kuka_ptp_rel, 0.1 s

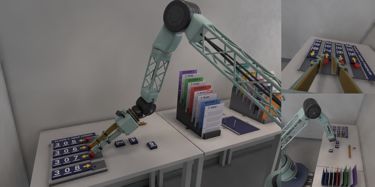R joints -13 48 115 107 49 -162, 791 419 71, 24 79 -56, 96 -27 3, 33. Torso joints 16. Base. Camera -17 749 639, 75 -58 -31, -61 -79 0

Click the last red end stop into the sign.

PTP_REL {A1 0.84, A2 -0.53, A3 -1.67, A4 -4.06, A5 -2.42, A6 7.32}
